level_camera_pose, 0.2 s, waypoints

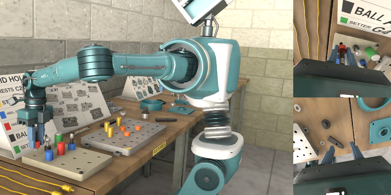R 106 265 1585, 0 100 0, 44 0 90, 50. L -345 364 934, 0 100 0, 44 0 90, 25. Base. Camera 431, 1 20 98, 100 -6 0
R527566646500600500544500590050 L414591484500600500544500590025 B500500500

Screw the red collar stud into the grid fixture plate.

L419579490500600500544500590017
